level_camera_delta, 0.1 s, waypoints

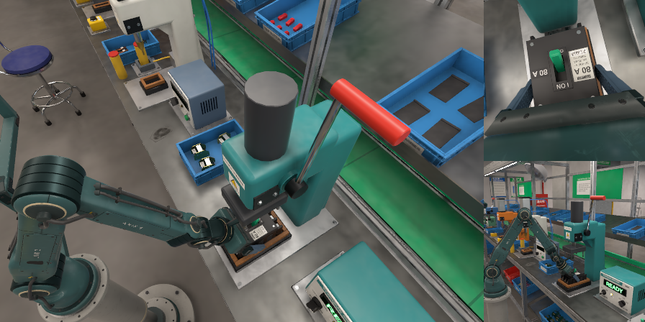R 12 763 305, 53 78 32, 52 0 -86, 110. Camera 838, -1 81 59, 100 1 0

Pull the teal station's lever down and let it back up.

R484481490
